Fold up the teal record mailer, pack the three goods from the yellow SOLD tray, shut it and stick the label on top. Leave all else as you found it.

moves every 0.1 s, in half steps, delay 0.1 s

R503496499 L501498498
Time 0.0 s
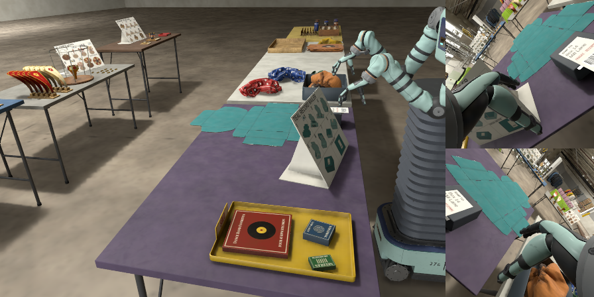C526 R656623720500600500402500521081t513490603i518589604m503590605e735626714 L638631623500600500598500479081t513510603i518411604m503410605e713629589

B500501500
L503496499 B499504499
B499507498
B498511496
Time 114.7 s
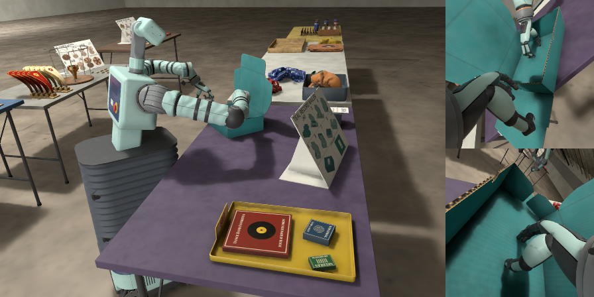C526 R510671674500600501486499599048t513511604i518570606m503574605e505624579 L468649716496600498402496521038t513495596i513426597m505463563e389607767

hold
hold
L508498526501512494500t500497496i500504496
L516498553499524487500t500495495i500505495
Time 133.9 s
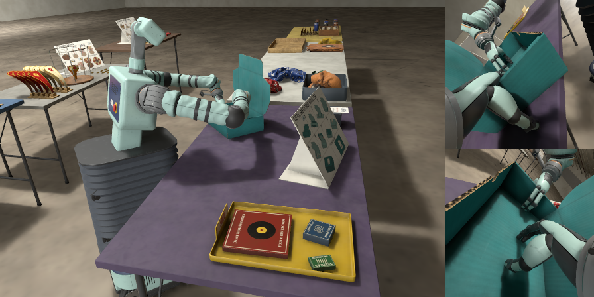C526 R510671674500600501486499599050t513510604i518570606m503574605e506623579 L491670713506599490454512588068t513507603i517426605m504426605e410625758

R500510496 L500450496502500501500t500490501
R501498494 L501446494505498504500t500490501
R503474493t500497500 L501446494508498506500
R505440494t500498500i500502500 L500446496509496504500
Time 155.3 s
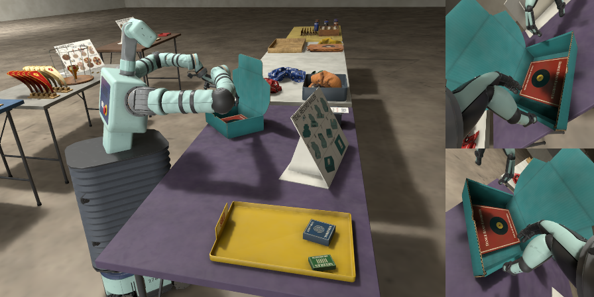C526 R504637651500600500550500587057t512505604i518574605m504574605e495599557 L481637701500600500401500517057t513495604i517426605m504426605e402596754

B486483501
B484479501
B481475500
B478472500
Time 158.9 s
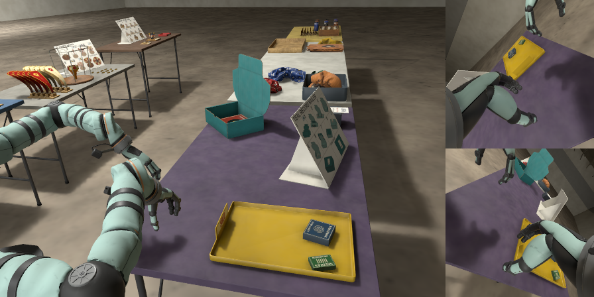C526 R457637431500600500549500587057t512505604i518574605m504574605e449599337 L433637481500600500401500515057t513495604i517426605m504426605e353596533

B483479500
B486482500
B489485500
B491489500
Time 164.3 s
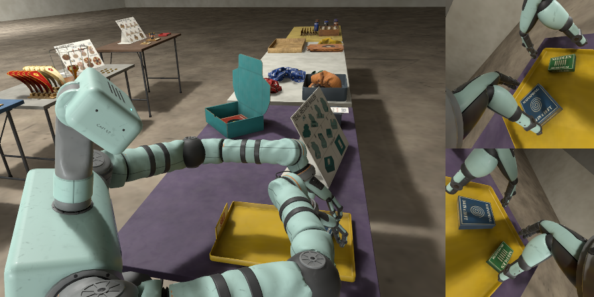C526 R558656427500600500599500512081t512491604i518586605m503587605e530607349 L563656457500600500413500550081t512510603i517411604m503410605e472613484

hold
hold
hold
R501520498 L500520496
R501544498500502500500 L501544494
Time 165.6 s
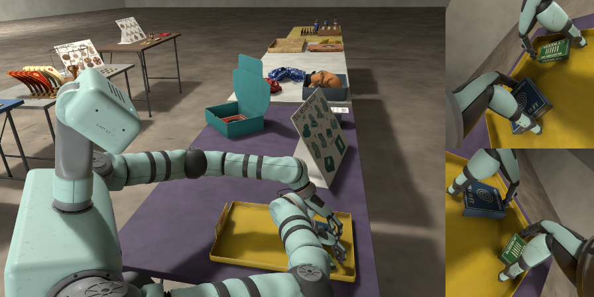C526 R558670427500600500599500511081t512491604i518586605m503587605e529615350 L564670456500600500414500551081t512510603i517411604m503410605e473621481

Rt500508501i500496500m500495500 Lt500495501i500505501m500506500
Rt500514501i500491500m500489500 Lt500489501i500511501m500512500
Rt500513501i500491500m500488500 Lt500492501i500511501m500512500
Rt500510500m500488500 Lt500500501i500502500m500505500
Rt500502500i500493499m500495500 Lt500491502i500504501
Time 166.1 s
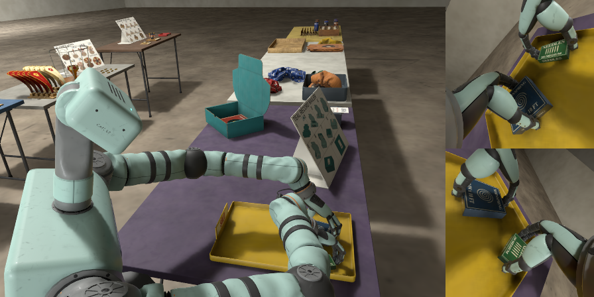C526 R558670427500600500599500511059t512504605i518576606m504576605e529615350 L564670456500600500414500551073t513505604i517420605m503420605e473621481

Rt500505500i500499500m500498500 Lt501471501i500515501m500507500
Rt501523498i499490500m500493499 Lt502454495i500526499m500513499
Rt503539491i499480498m500488498 Lt503453492i499530498m500516498
R499486497t503542488i499474497m500485497 L497486497i499531498m500517498
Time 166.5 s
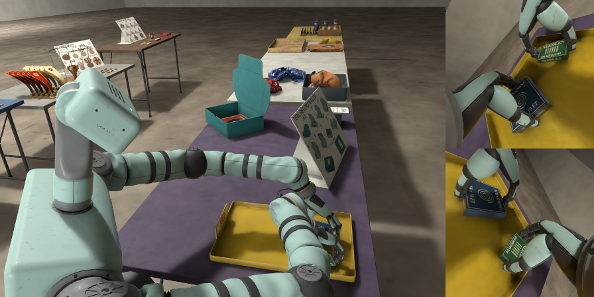C526 R558670427500600500599500511054t513507605i517574606m503574605e529615350 L564670456500600500414500551069t513500605i518419605m503419605e473621481

R499468497t503542487i500471495m500482496 L497468497t502456493
R496450498m501481496 L497450497
R496442498500498500500 L495440498
R495444491500494500500t503540488i499473496m500482497 L489440495500496500500
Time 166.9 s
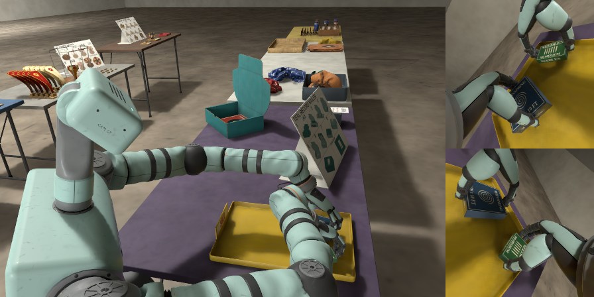C526 R559663427500600500599500511054t513508605i518574606m504574605e530612349 L564663456500600500414500551069t513501605i517420605m503419605e473618482

R489450484500488500500t502534491i499478497m500485497 L479448488500492500500e492470518
R485456476500478500500t502528494i499482498m500488498 L466454483500488500500
R481460469500470500500t501522497i499487499m500490499 L453458479500484500500
R479464464499466502500t501519498i499489500m500492499e509484445 L446462474500480500500
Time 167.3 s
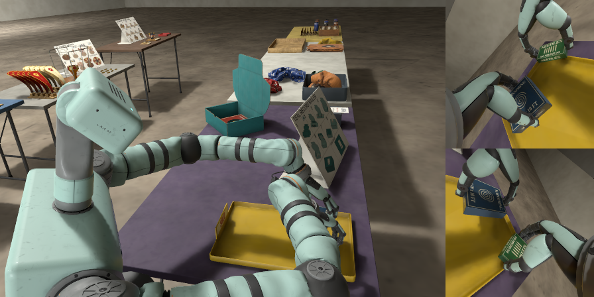C526 R556652422501600500596499527054t512507605i518574606m504574605e532606340 L557652453500600500410500543069t513501605i517420605m503419605e468610489

R477468463499464502500t501517498i499491500 L444466473500480500500
R477470463500462500500t501520498i500489500m500491499 L444470473500480500500
R480474462500462500500t502531494i500481498m500487498 L444472473499480502500
R480474462499464502500t503542488i499473496m500483497 L446474474499480502500
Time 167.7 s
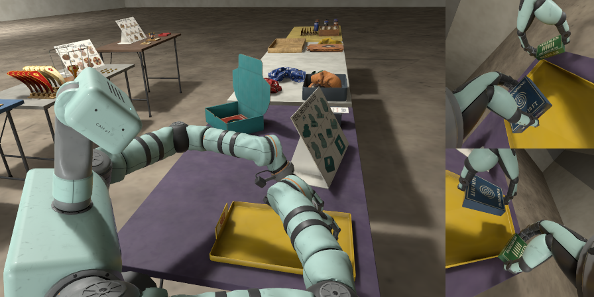C526 R552647416501600500587499550055t513507605i518574606m504574605e533603330 L547647448501600501405501530069t513501605i517420605m503419605e463605494

R479474464499464502500t503543487i499473495 L446474474499480502500
R479474464499466502500t504544486i499471495m500481496 L446474474500482500500
R480476467499468502500 L450472475500482500500
R485480476500476500500t503540488i500474495m501483496 L462478483499486502500
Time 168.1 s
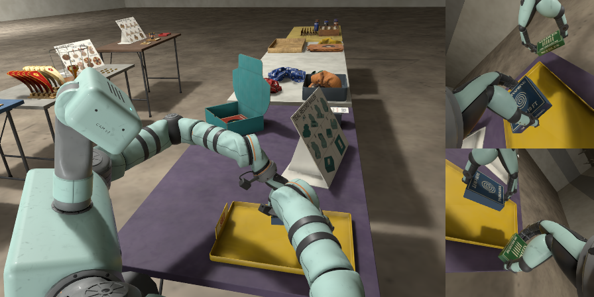C526 R548642408500600500571500571053t512507605i518573606m503573605e533602318 L535642442501600501401501516069t513501605i517420605m503419605e459600498

R492490488500488500500t502534492i500479497m501485497 L482488492
Rt501526495i500484498m500488498
R499496502t501520498i499489500m500491499
Rt501515499i499493500m500493499
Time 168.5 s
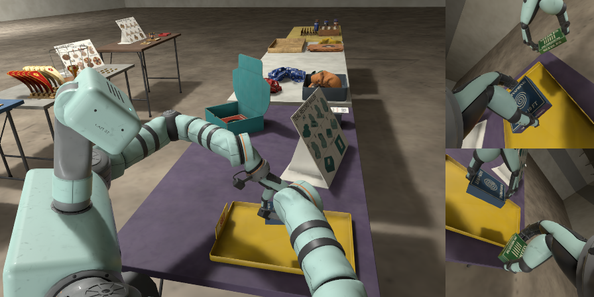C526 R546640406500600500565500576054t512506604i518573605m503573605e532602313 L532640441500600500401500511069t513501605i517420605m503419605e458597498

Rt501513499i500494500
Rt501520498i500490500m500491499
Rt502532494i500482498m500487498 B496503499
Rt504545486i499473495m500482496 B490509498
Ri499472495 B482516497
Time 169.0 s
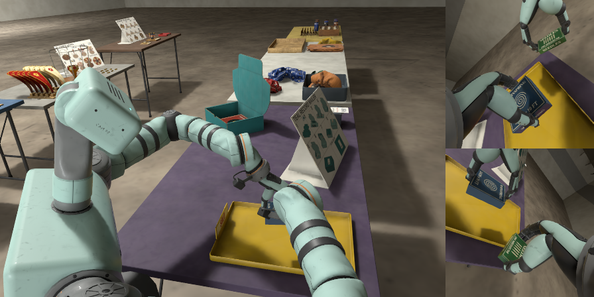C526 R546640406500600500565500576054t513506604i518573605m503573605e531602313 L532640441500600500401500511069t513501605i517420605m503419605e457597498

Rt504545486 B475523496
Rt503543486 B468529495
Rt502538490i499476497m501484497 B462534494
Rt502531494i500482498m501487498 B458538493
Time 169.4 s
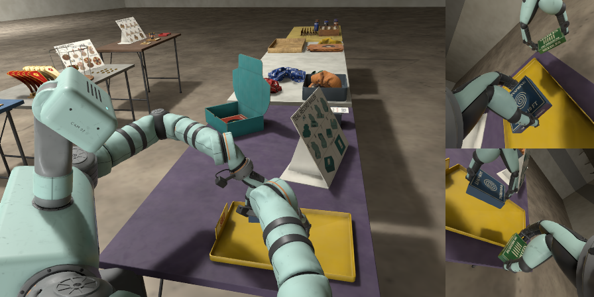C526 R533640409500600500566500575053t513507605i518573605m503573605e517601317 L519640444500600500401500513069t513501605i517420605m503419605e445597503

Rt501523497i500487499m501490499 B455541492
Rt500516499i500491500m500492499 B452543492
Rt500513499i500494500m500493499 B450544492
Rt500515499i500493500 B450545492
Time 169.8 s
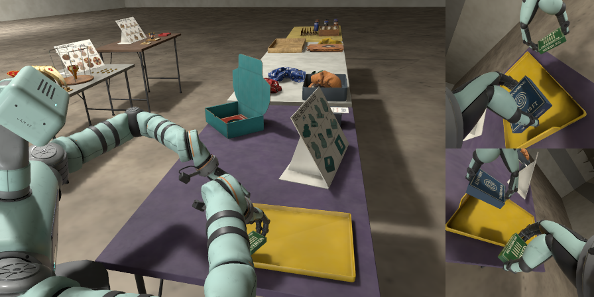C526 R509640415500600500568500574055t512506605i518573605m504573605e491602324 L496640451500600500401500515069t513501605i517420605m503419605e424597511

Rt501526496i499487499m500490498 B451545492
Rt503539490i499477497m500485497 B453542492
Rt504546486i499472495m500482496 B456539492
B461535493
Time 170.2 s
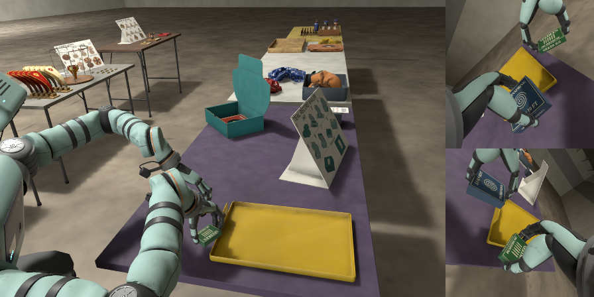C526 R479640425501600499570500572054t512507604i518573605m503573605e456602334 L467640460500600500402500518069t513501605i517420605m503419605e395597523

Ri499472495 B466530495
Rt503541488i499475496m501483497 B472525496
Rt502535492i500479498m501486498 B479519496
Rt501527496i500485499m500488499 B486513497
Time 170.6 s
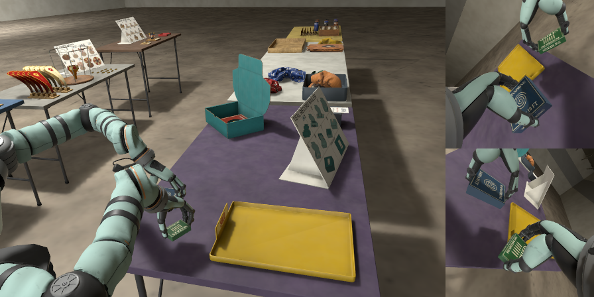C526 R462640430501600499571500571054t512507605i517573605m503573605e440602339 L451640466500600500402500519069t513501605i517420605m503419605e381597529

Rt501519498i500490500m500491499 B493506499
Rt501514499i499492500m500492499 B500503500
Rt501515499 B504504501
Rt501524497i500487499m500489498 B507509501
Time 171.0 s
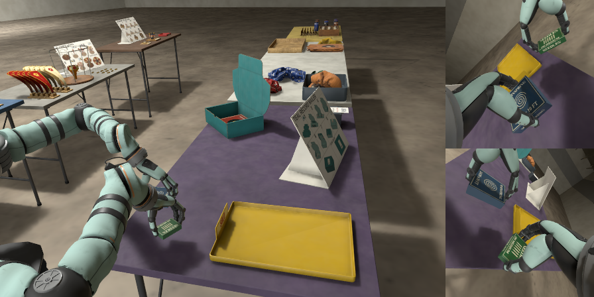C526 R459640431500600500571500570055t512506605i518573605m503573606e437602340 L448640467500600500402500520069t513501605i517420605m503419605e380597530

Rt503537491i500478497m500485497 B510514502
Rt504545486i499472495m500482496 B513519502
Rt504546485 B516523503
Ri499472495m501482496 B519526503
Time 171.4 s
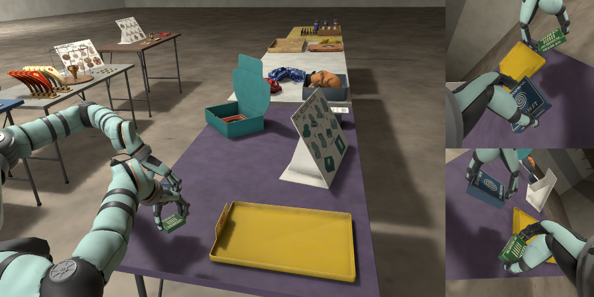C526 R462640440500600500570500571054t512507604i517573605m503573605e441602351 L451640476500600500402500519069t513501605i517420605m503419605e382597541

Rt503542488i500474496 B521530503
Rt502536491i500478497m501485497 B524534504
Rt501528495i500484499m500488498 B527538505
Rt501520498i500489500m500491499 B528542505
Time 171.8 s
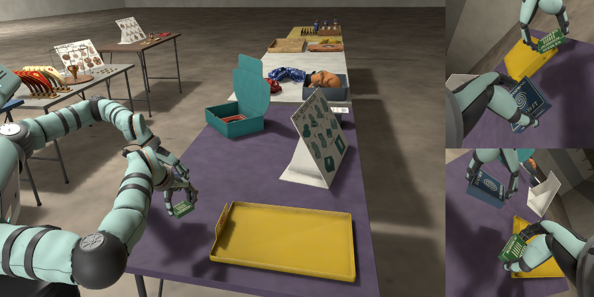C526 R467640457500600500570500572054t512507605i518573605m504573605e448602370 L455640493500600500402500518069t513501605i517420605m503419605e386597559

Rt500515499i500493500m500492499 B530545505
Rt500512499i500494500m500493499 B533548505
Rt501518498i499491500m500492499 B535550506
Rt502530495i499483499m500488498 B536553506
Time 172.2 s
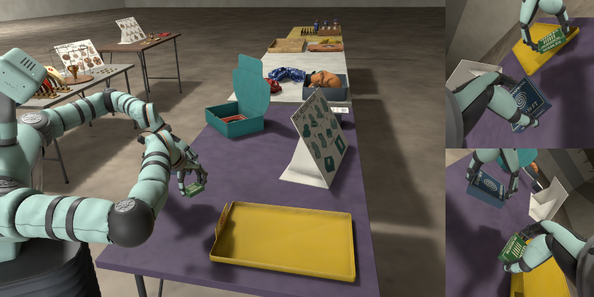C526 R473640480500600500569500573055t512505605i518573606m503573605e453602389 L460640516500600500401500516069t513501605i517420605m503419605e389597577

R497498501t504544487i499473495m500483496 B537555506
Rt504546486i499472495m500482496 B539557506
B540558507
Rt504544486m501482496 B540559507
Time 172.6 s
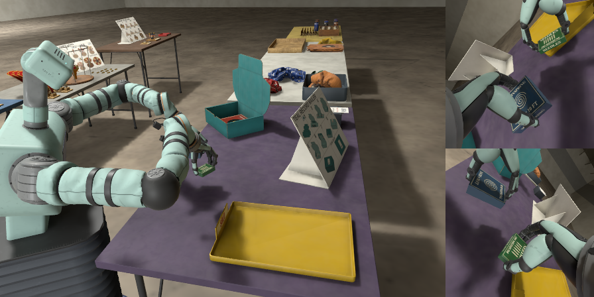C526 R481640515500600500567500574054t512507605i517573605m503573605e465602427 L468640550500600500401500514069t513501605i517420605m503419605e396597614

Rt503541488i500475496m501483497 B541560507
Rt502535491i500479497m501485497 B541560507
Rt501527495i500484499m501488498 B541560507
Rt501521498i500489500m500490499 B541560507
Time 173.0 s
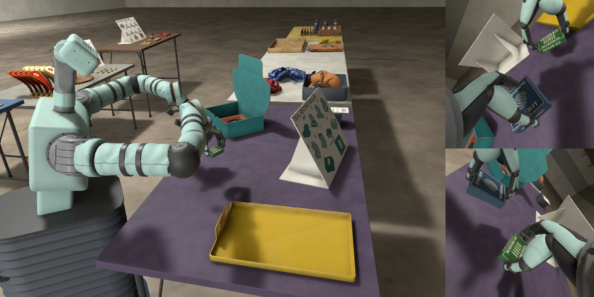C526 R487640545500600500566500575054t512507605i517573605m503573605e472602453 L473640580500600500401500512069t513501605i517420605m503419605e400597638

Rt500516499i500492500m500492499 B541560507
Rt500515499i500493500m500493499 Lt501456493m501517499 B540559507
Rt501521498i500489500m500491499 B540558507
Rt502533494i500482498m500487498 B539556506
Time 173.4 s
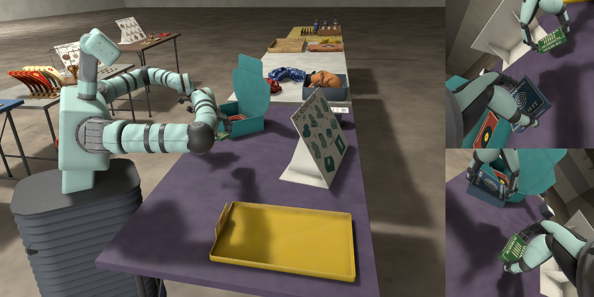C526 R494640579500600500564500577055t512505605i518573606m503573605e480602486 L479640614500600500401500510069t512501605i517420605m503419605e404597671

Rt504545486i499472495m501482496 B537554506
Rt504545486 B536553506
B534550506
B532547505
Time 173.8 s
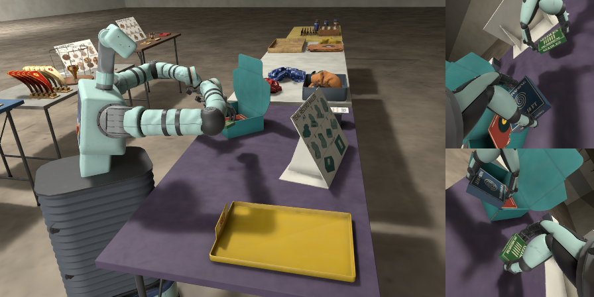C526 R500640614500600500562500578054t512507605i518573606m504573605e489602524 L484640649500600500400500508069t511501605i518420605m504419605e409597707

Rt503541488i499474495m500483496 B531545505
Rt502535492i500479497m500485497 Lt504456493i499532498m500518499 B529542505
Rt501527495i500485498m500488498 B526538505
Rt501520498i500489500m500491499 B523534504
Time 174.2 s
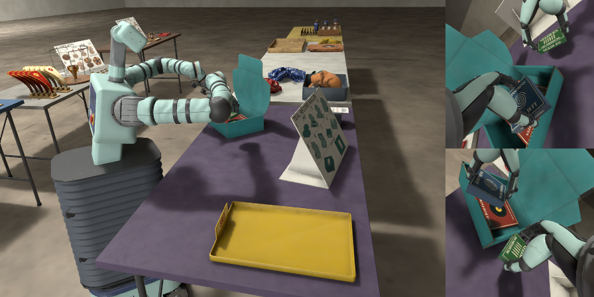C526 R503640639500600499561500579054t512507605i518573605m504573605e494602549 L488640674500600500400500507069t511501605i518420605m504419605e411597730

Rt500514499i500493500m500493499 B521531503
Rt500512499i500495500 B519527503
Rt501518498i500491500m500492499 B516522503
Rt502531495i499483499m500488498 B512518502
